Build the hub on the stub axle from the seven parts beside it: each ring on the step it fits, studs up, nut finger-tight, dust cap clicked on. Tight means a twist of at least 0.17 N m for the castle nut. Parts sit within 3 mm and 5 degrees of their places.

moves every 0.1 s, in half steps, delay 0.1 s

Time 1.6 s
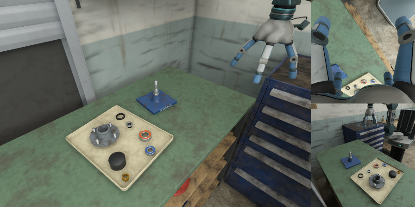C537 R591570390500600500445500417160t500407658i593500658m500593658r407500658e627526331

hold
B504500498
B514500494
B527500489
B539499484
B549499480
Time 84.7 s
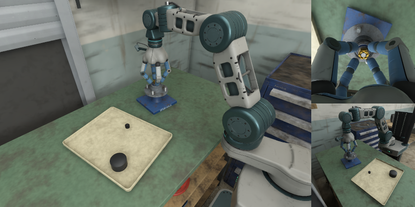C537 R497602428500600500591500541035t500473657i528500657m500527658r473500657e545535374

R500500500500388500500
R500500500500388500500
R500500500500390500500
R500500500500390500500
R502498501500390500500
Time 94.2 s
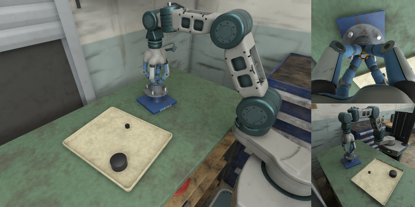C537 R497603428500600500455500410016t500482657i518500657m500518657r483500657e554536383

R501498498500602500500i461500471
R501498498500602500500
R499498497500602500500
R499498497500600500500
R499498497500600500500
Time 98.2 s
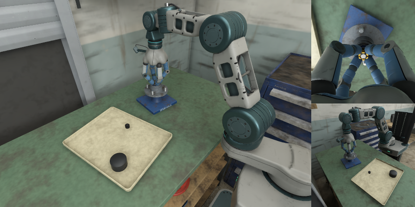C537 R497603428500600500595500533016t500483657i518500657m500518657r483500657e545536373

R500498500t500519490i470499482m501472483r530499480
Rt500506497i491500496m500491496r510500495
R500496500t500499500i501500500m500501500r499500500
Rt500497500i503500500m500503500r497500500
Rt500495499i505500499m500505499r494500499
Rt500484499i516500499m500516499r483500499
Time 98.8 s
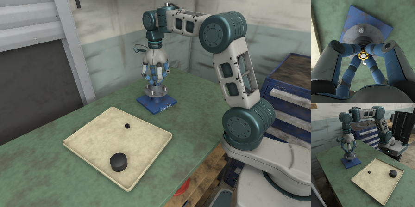C537 R497603428500600500595500532022t500480657i521500658m500521657r480500658e545535373

Rt500486500i514500500m500514500r485500500
Ri509500500m500510500r490500500
Rm500503500r497500500
R501494498t500492500i508500500m500509500r492500500
R500472496t500489500i512500500m500511500r489500500
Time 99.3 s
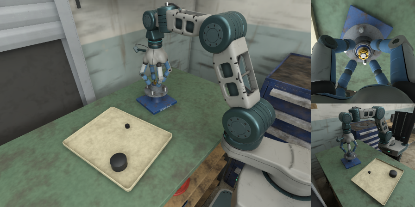C537 R497602428500600500595500532051t500465657i535500657m500535657r465500657e545535373

R495454485502498501500i510500500r490500500
R487460458500494500500
R477476428500494500500
R470494408500494500500
R466508398500494500500
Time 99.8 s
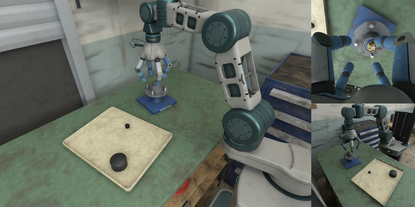C537 R494594417500600501594500535072t500454657i546500657m500545657r454500657e545532364

R464518395498494499500
R464522395498494499500
R466524396500494500500
R466526396500494500500
R464528395500494500500
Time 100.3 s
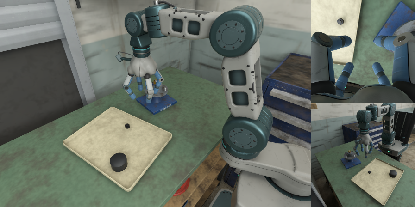C537 R484600389500600501592500540072t500454657i546500657m500546657r454500657e545529348

R464530397500494500500
R466532396500494500500
R467532399498494499500
R466532398497494501500
R466532398499494502500
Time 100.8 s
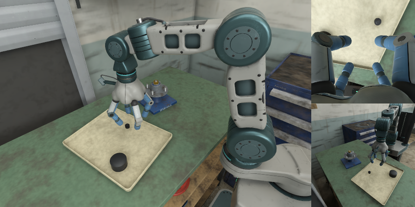C537 R475608361500600500589500545072t500454657i546500657m500546657r454500657e541529336

R467532399500494500500
R471530406500494500500
R474526425499494502500
R483518446499494502500
R491508473
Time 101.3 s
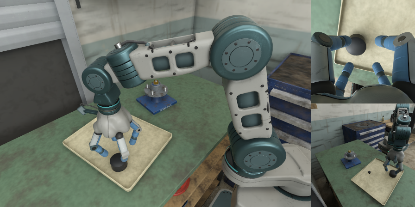C537 R467616338500600500587500550072t500454657i546500657m500546657r454500657e535531327

hold
hold
hold
hold
R501522503t500504500i495500500m500496500r505500500
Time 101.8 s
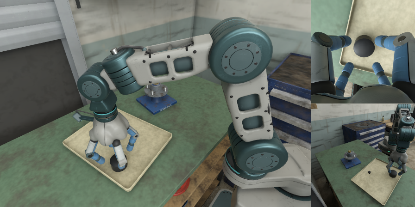C537 R466617335500600500586500551072t500454657i546500657m500546657r454500657e535531327

R502542505
R502542505t500501500i499500500m500499500r501500500
R501528503t500506499i490500498m500490498r511500498
R500514500t500500501i499500500m500500501r501500500
Rt500507499i489500497m500489498r512500497
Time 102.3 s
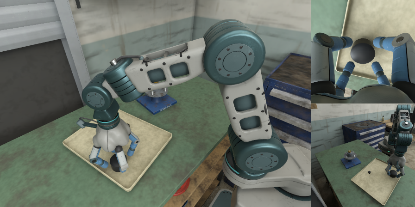C537 R466625336500600500586500551060t500460657i539500657m500539656r461500657e533532327

Rt500499501i503500501m500503501r497500501
hold
Ri506500501r494500501
Rt500505500i497500501m500496501r504500501
Rm500496500r505500500
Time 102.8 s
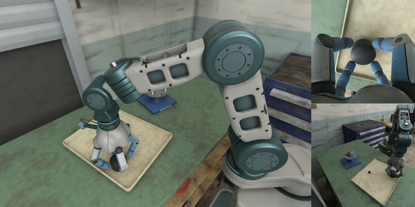C537 R466625336500600500586500551062t500460658i541500657m500541657r460500657e533532327

Rt500506500i495500500m500495500
Rt500505500i494500500m500495500r506500500
Rt500500499i498500500m500499500r501500500
Rt500511496i482500494m500483494r518500494
Rt500522490i467500484m500467484r533500484
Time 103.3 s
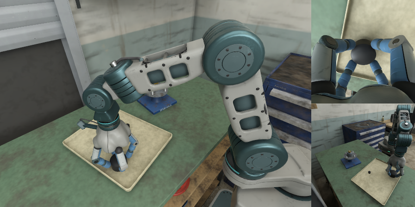C537 R466625336500600500586500551051t500466657i535500658m500536658r465500658e533532327

Rt500529486i458500475m500458476r542500475
hold
Rt500527487i459500476
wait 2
R503476508
R507452520
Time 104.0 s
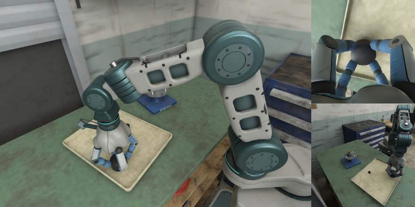C537 R466625336500600500586500551048t500467656i534500657m500534657r467500657e533532328

R516440547
R523442572
R530448587
R531452594
R532458597
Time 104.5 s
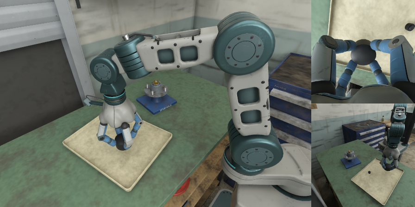C537 R472610353499600500586501551048t500467656i534500657m500534657r467500657e541529335

R534462598
R533466600
R533468600
R533470600
R533470600
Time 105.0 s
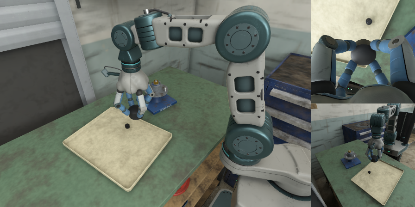C537 R481600379499600500586501551048t500467656i534500657m500534657r467500657e545529346

R534472602
R534474602
R534478602
R533480601
R533484601
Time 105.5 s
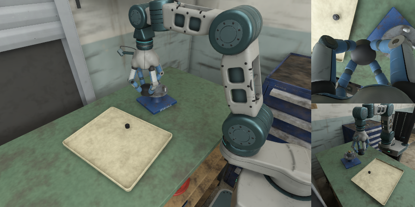C537 R490593406499600500586501551048t500467656i534500657m500534657r467500657e546531362

R532490597
R527498582
R519502559
R509502532
hold
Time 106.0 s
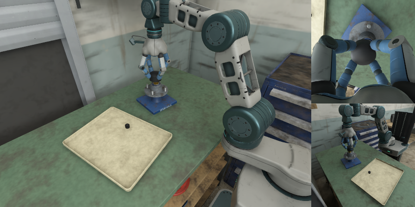C537 R498592427500600500586500551048t500467656i534500657m500534657r467500657e546535375

R500498500
hold
hold
R500518500
R498534499
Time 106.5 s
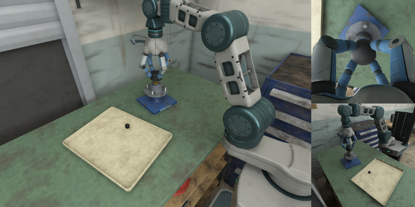C537 R498593428499600500586500551048t500467656i534500657m500534657r467500657e546535374

R498534499
R500526500t500526488m500459476
R502520501
R500518500
R500514500
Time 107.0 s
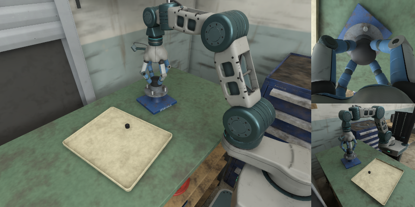C537 R497601428499600500586500551048t500467656i534500657m500534657r467500657e546535374

R500510500
R500512500
R500516500
hold
hold
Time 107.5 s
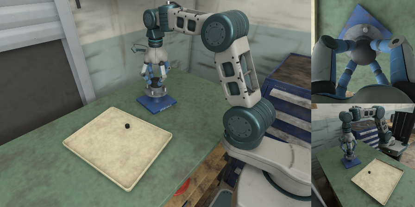C537 R497601428499600501586500551048t500467656i534500657m500534657r467500657e546535373

R500510500
R501504498
R501500498
R501496498
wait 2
Rt500520492i467500484m500468484r532500484
R501498498t500507498i488500496m500488496r512500496
Rt500499500i501500500m500501500r499500500
Rt500497500i503500500m500503500r497500500
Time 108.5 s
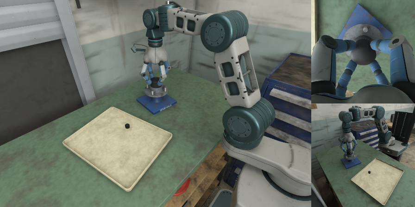C537 R497601428500600500586500551050t500466657i535500657m500535657r466500657e546535373

R500500500t500497500i503500500m500503500r497500500
hold
R500496500
R503470499t500499500r498500500
R507442494t500499500i501500500
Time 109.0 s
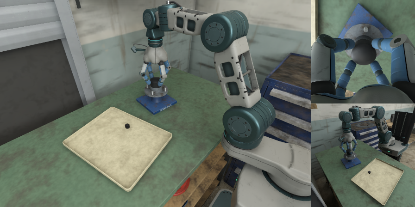C537 R497600428500600500586500551056t500463657i538500658m500538657r463500657e546535373

R521426480t500498500
R535426467m500501500r499500500
R541444463
R538468465
R522486478
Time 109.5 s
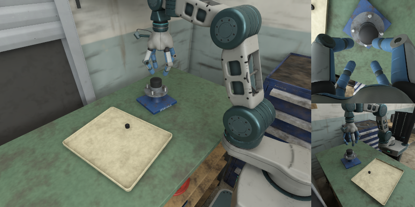C537 R505583421499600501586500551059t500461657i539500658m500539657r461500657e553530366

R507496492t500500501
hold
hold
hold
hold
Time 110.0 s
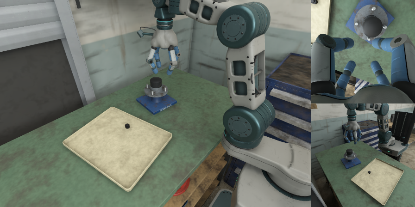C537 R506582419500600500586500551059t500461658i539500658m500539657r461500657e553529365

hold
hold
hold
hold
hold
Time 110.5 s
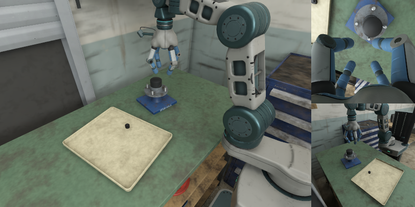C537 R506582419500600500586500551059t500461658i539500658m500539657r461500657e553529365

hold
hold
hold
hold
hold
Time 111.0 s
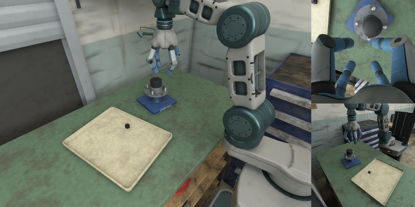C537 R506582419500600500586500551059t500461658i539500658m500539657r461500657e553529365

done
